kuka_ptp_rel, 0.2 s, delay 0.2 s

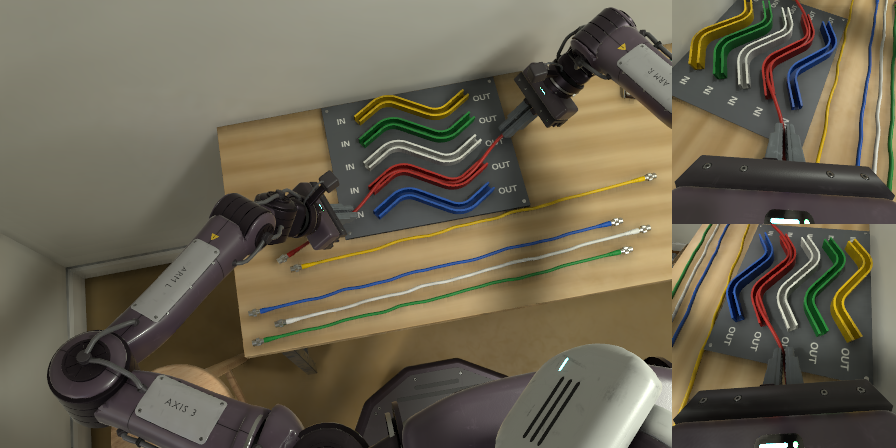R joints 90 25 -123 46 -53 59 -162, 602 -173 43, -18 59 -79, 96 29 0, 4. L joints 83 63 -106 107 -36 9 -118, 491 152 43, 21 -58 -79, -94 -33 0, 4. Torso joints 676. Base. Camera 110 169 1112, 32 1 -95, -16 -98 -6

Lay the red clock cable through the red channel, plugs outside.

R: PTP_REL {A1 -1.62, A2 1.77, A3 0.07, A4 -0.31, A5 3.80, A6 2.66, A7 2.17}
R: GRIP(0.0)
L: PTP_REL {A1 -2.22, A2 0.30, A3 -0.01, A4 -1.73, A5 4.22, A6 2.29, A7 -0.94}
L: GRIP(0.0)
